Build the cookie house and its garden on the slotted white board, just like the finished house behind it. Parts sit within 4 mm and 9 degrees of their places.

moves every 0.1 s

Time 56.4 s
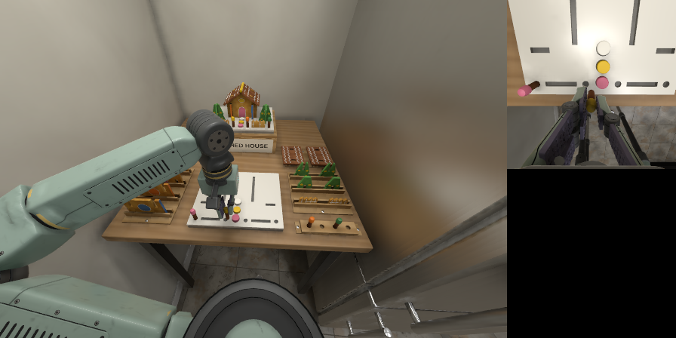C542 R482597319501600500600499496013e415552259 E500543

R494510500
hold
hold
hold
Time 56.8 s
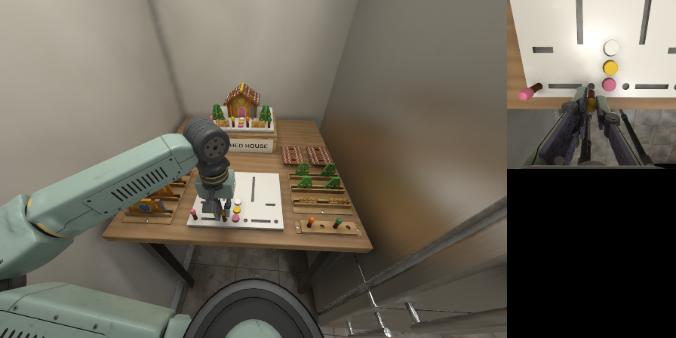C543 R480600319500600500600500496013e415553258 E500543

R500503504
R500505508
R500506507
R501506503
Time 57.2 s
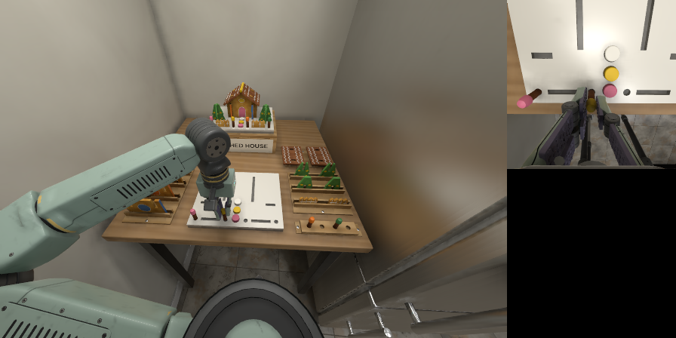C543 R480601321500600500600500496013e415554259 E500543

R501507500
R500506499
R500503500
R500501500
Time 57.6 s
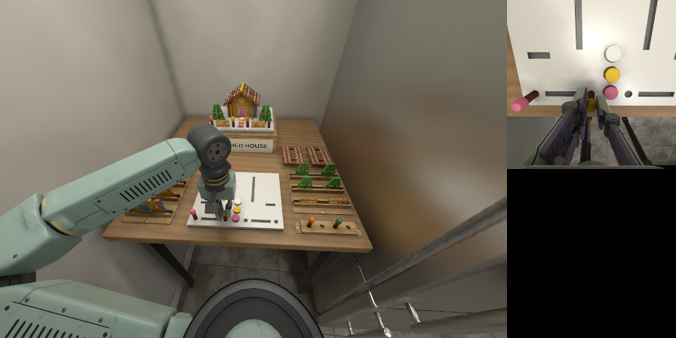C543 R480604321500600500600500496013e415555260 E500543

hold
hold
R500500500500500500514
hold
hold
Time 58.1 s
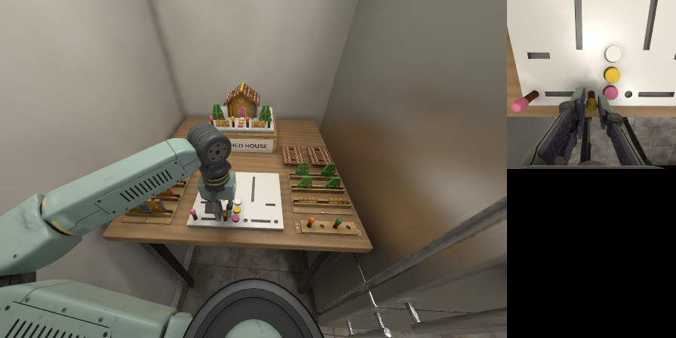C543 R480604321500600500600500496018e415555260 E500543

hold
hold
hold
R500493500
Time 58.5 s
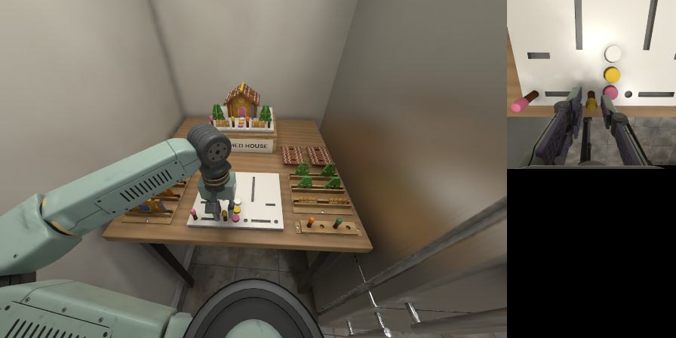C543 R480604321500600500600500496027e415555260 E500543

R500481500
R509475500
R524477498
R539485497500500500503
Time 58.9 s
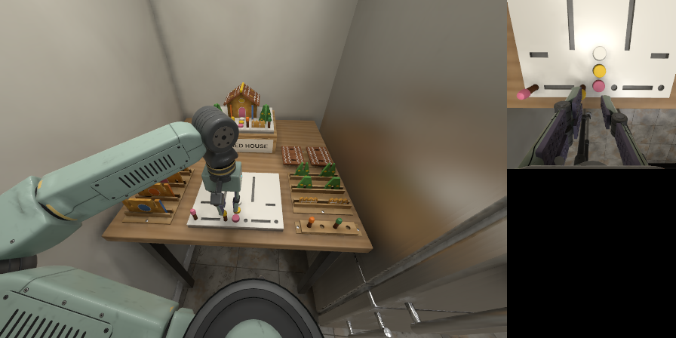C543 R487594320500600500600500496027e416550263 E500543

R549491496e518473536
R553496496e522472539
R557498496e526476545
R557499496e528492554
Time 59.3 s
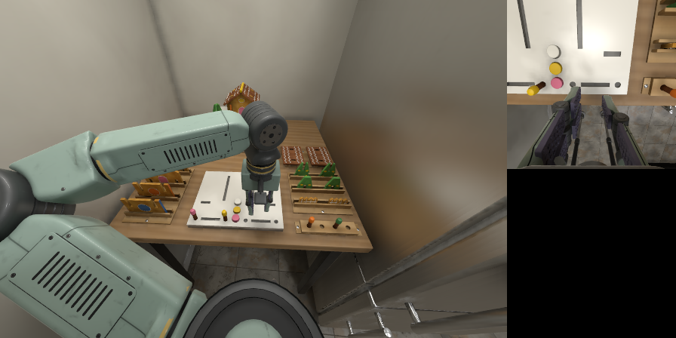C543 R509593319499600500600501496030e425539280 E500543

R556498496e532497556
R555498497e537503557
R556499496e542501553
R553501496e544506550
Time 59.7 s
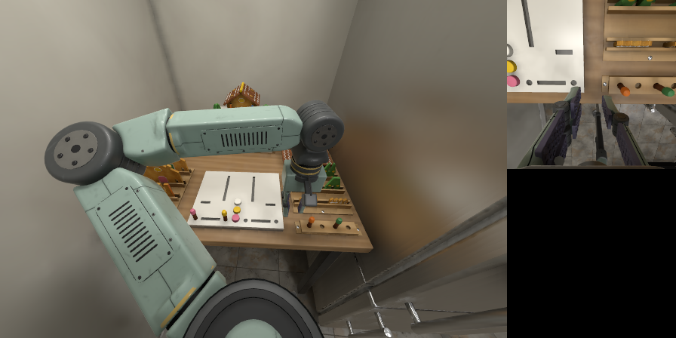C543 R532592317500600500600500496030e441538303 E500543

R545503497e540504539
R535508498
R522512499
R510511499
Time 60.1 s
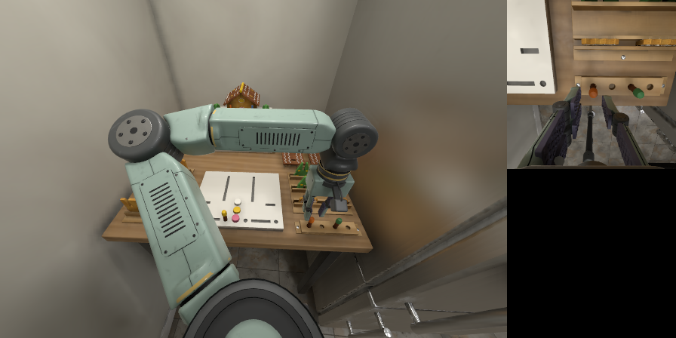C543 R545596316500600500600500496030e455539316 E500543

R503506500
hold
hold
hold
R500511500
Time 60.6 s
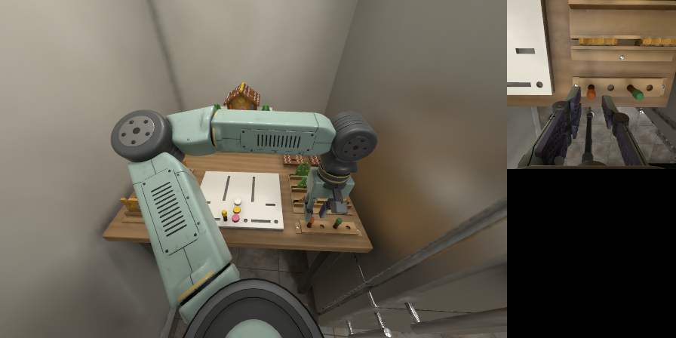C543 R545596316500600500600500496030e455539316 E500543

R500522500
R500523500
R500517500500500500479
R499510499
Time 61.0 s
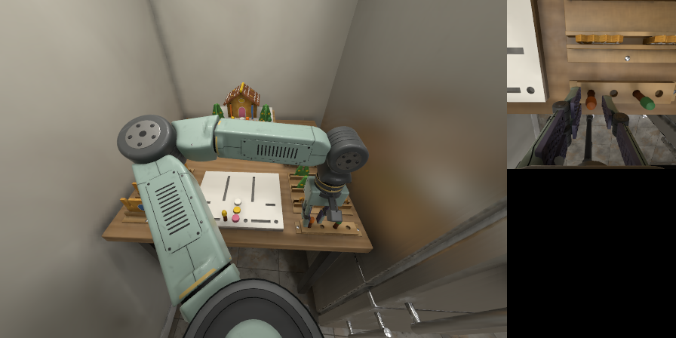C543 R545605316500600500600500496030e455543318 E500543

hold
R500500500
hold
hold
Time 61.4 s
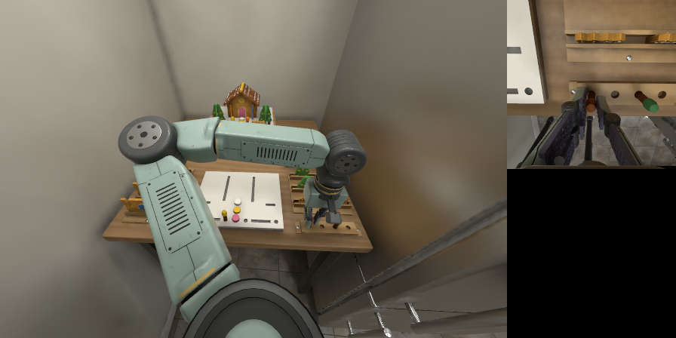C543 R545606316500600500600500496014e455543318 E500543

R500498500
R499488500500500500495
R494477501
R476478501
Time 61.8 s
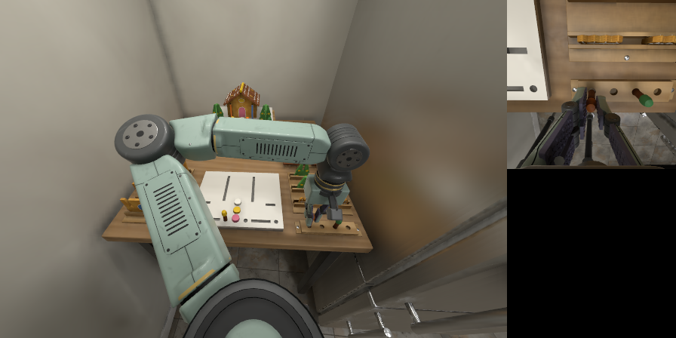C543 R544601316500600500600500496013e454542316 E500543

R457485502
R444492502
R440495502
R438497502
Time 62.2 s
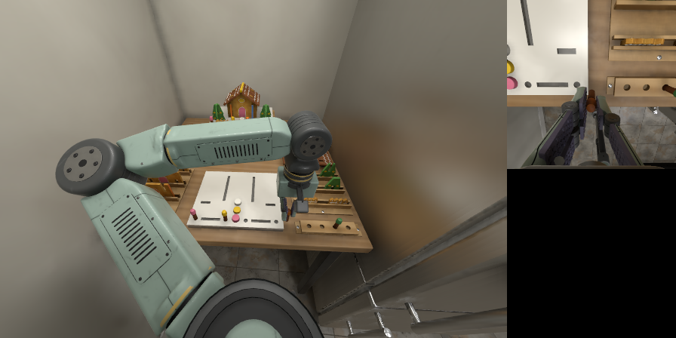C543 R524596317501600501600499496013e435548301 E500543

R441498502e460510445
R446501502e468501443
R452504502e475506451
R466510501e484514469
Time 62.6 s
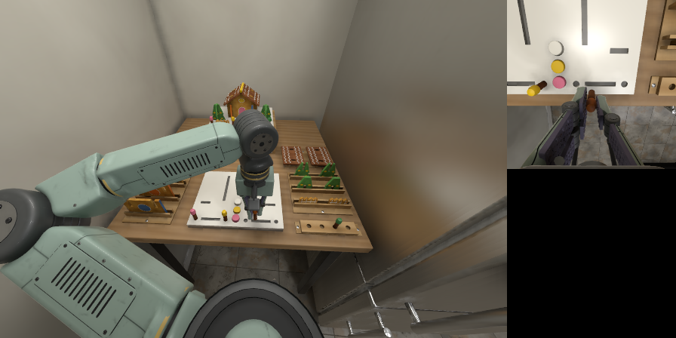C542 R501596318501600500600499496013e420552279 E500543

R481513501e491513484
R492510501e497505494
hold
hold
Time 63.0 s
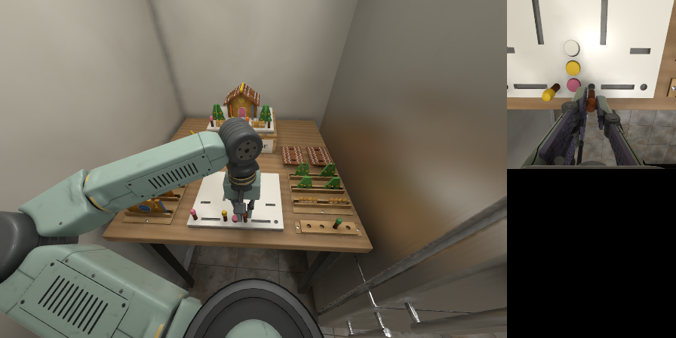C543 R496600318500600500600500496013e418555275 E500543

hold
R501502504
R501505507
R500506505499500501500
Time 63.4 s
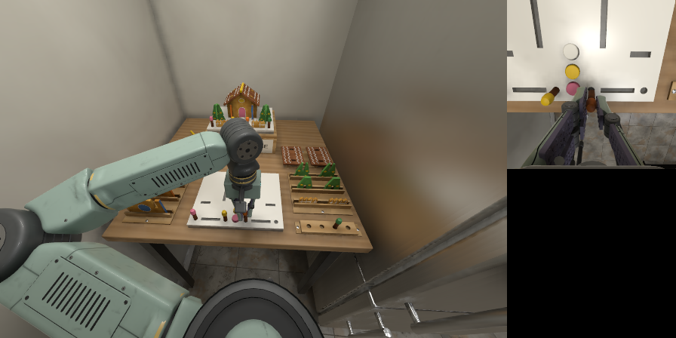C543 R496601320500600500600500496013e418556276 E500543

R500506502
R500506500500500500500
R500506500
R500504500
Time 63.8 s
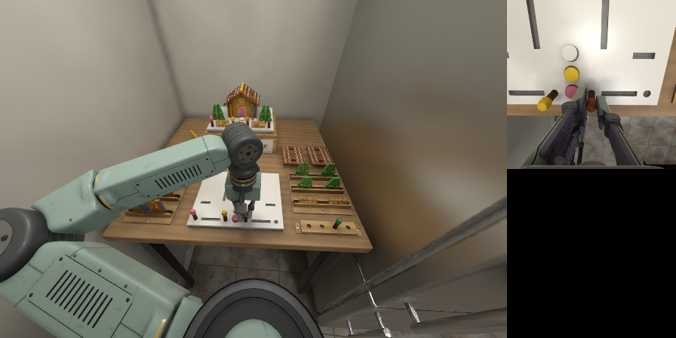C543 R496604320500600499600500496013e418557277 E500543

hold
hold
hold
R500500500500500500514
hold
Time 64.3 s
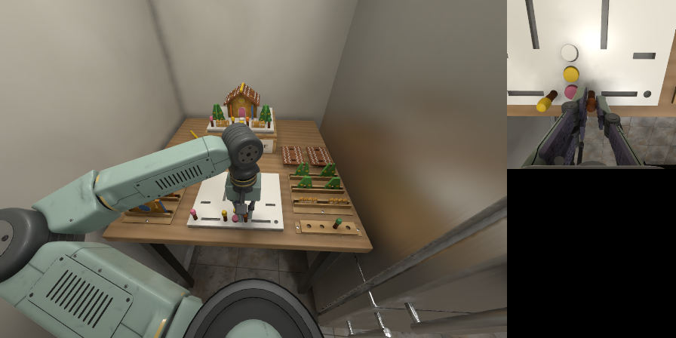C543 R496604320500600500600500496015e418557277 E500543

hold
hold
hold
hold
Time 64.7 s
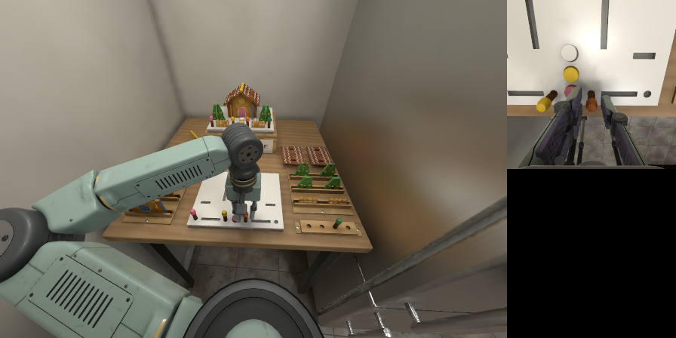C543 R496604320500600499600500496027e418557277 E500543

R500493500
R500480500e502487498
R510474500e508466499
R527477499e516460512
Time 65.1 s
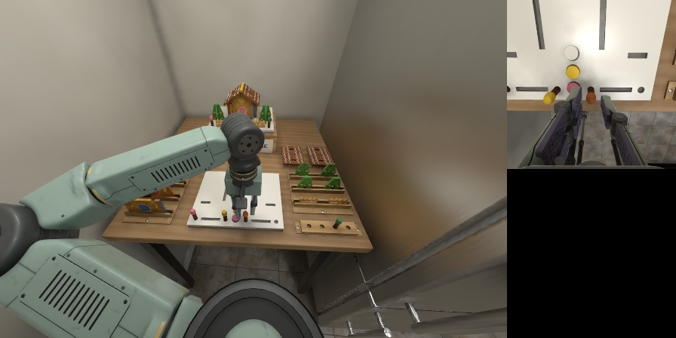C543 R498597320500600500600500496027e420550276 E500543

R543485497500500500503e524466529
R552492496e530474540
R557496496e535485551
R559498496e540497557
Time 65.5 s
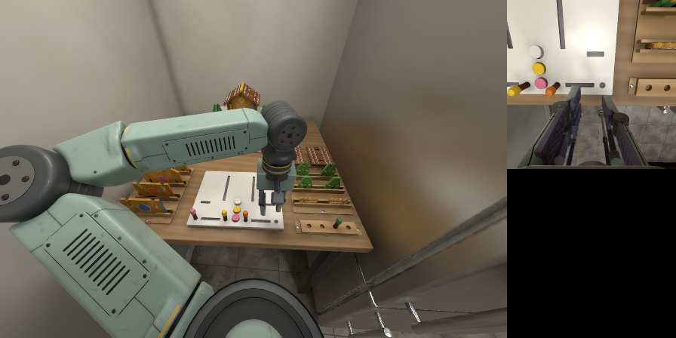C542 R517593319499600500600501496030e432538292 E500543

R559499496e545507560
R558499496e549501551
R558498496e552501545
R558498496e555502540
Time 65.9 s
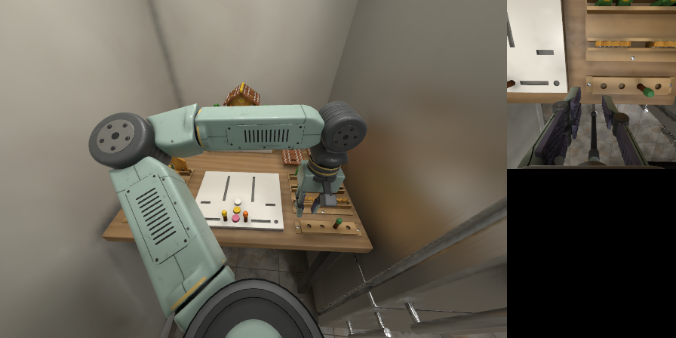C543 R542592317499600500600501496030e453539314 E500543

R555500496e554500532
R548504497501500499500e547499523
R537507498e538509520
R524512499e524517516
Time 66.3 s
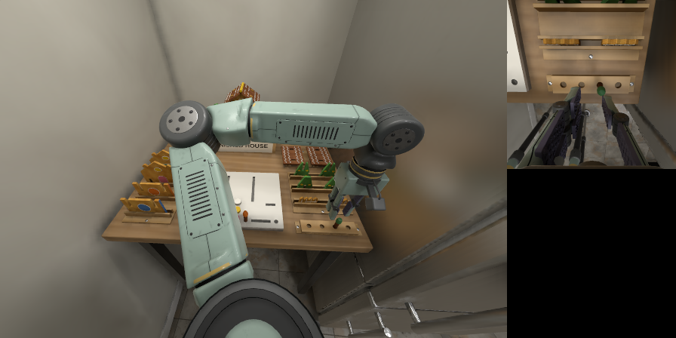C542 R562593315499600500600501496030e473540326 E500543

R511512500e511514509
R504507500
hold
hold
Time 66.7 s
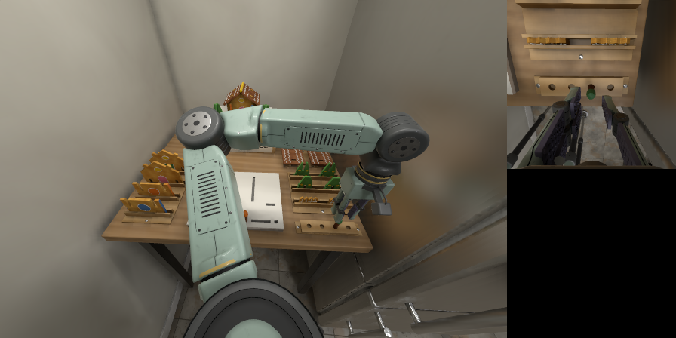C542 R566596315500600500600500496030e477543328 E500543

hold
R499511500
R499522500
R500524500
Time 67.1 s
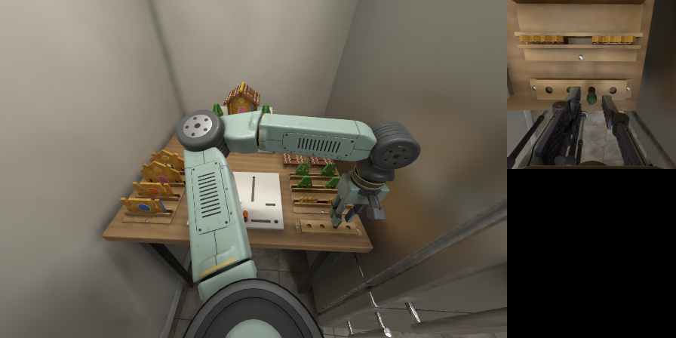C543 R565602315500600500600500496030e476545329 E500543

R500518500
R500509500
hold
R500500500
R500500500500500500478
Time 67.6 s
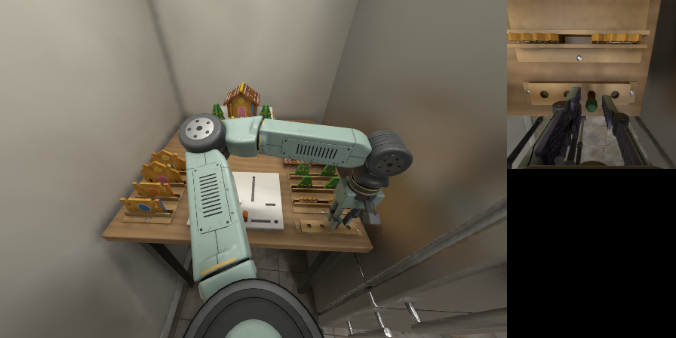C543 R565605315500600500600500496030e476547329 E500543

hold
hold
hold
hold
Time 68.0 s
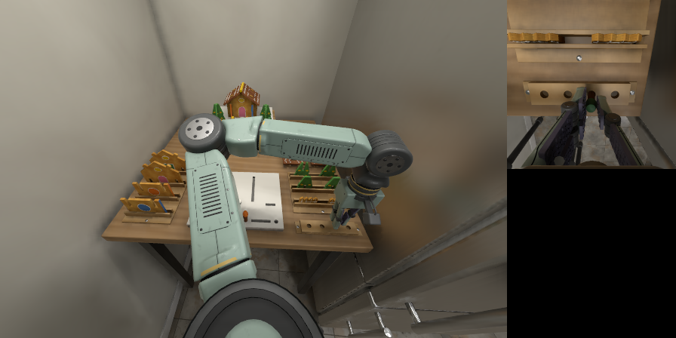C543 R565605315500600500600500496014e476547329 E500543

hold
R500498500
R499488500
R496478500
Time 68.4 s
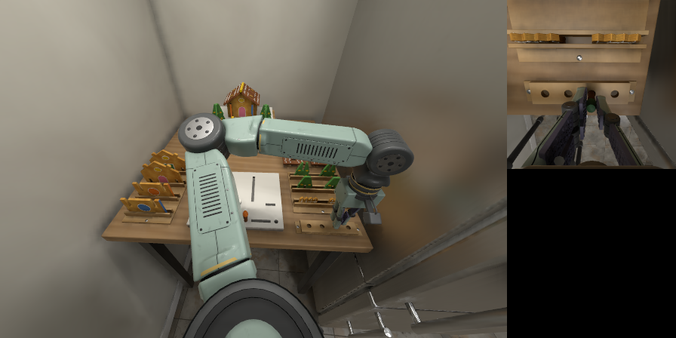C543 R565604315500600500600500496013e476546329 E500543

R479478501
R461484502
R448491502
R445495502
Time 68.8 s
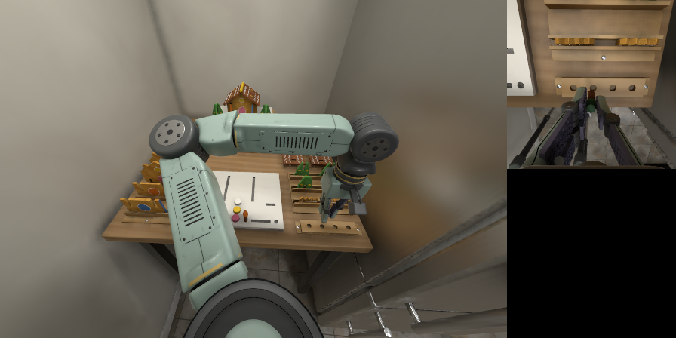C543 R552596316501600501600499496013e462546323 E500543

R443497502
R443498502e448513465
R450501502e454502460
R457505502e460499460
